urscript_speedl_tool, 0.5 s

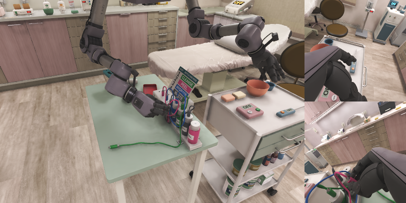R 56 453 621, 83 47 30, 34 1 -94, 8, tips 15 33 124, 21 56 125, 5 56 125, -12 43 56, -28 39 52. L 528 361 699, 36 71 -61, -68 -25 -69, 96, tips 15 12 123, 26 -105 124, 5 -106 125, -16 -106 122, -40 -102 103. Base. Camera 623, 0 57 82, 100 0 0

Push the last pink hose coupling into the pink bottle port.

speedl(in_tool([0.053, 0.143, 0.121, 0.00, 0.80, 0.03]), a=5) # right
rq_move(255) # right
set_thumb([0.002, 0.000, 0.001]) # right
set_index([0.000, 0.000, 0.000]) # right
set_middle([0.000, 0.000, 0.000]) # right
set_ring([0.000, 0.000, 0.000]) # right
set_little([0.000, 0.002, -0.002]) # right
speedl(in_tool([0.000, 0.000, 0.000, 0.00, 0.00, 0.00]), a=5) # left
rq_move(0) # left
set_thumb([0.000, 0.000, 0.000]) # left
set_index([0.000, 0.000, 0.000]) # left
set_middle([0.000, 0.000, 0.000]) # left
set_ring([0.000, 0.000, 0.000]) # left
set_little([0.000, 0.000, 0.000]) # left
set_base([0.000, 0.000, 0.000])
